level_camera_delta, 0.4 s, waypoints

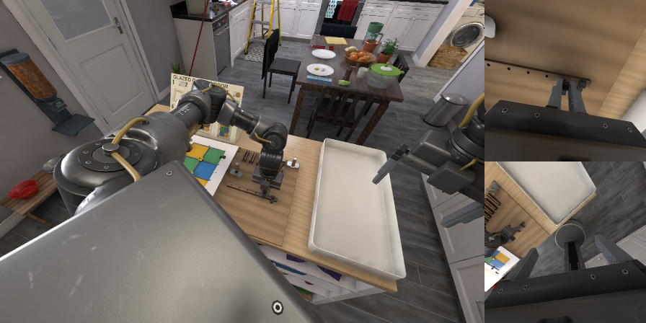R 319 314 176, 0 100 0, 67 0 -74, 110. L 96 680 409, 0 100 0, 93 0 -36, 13. Base. Head 48 50. Camera 1618, 0 77 64, 100 0 0

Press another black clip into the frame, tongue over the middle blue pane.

R500500500 L470485516500524500487 B500500500 E499500
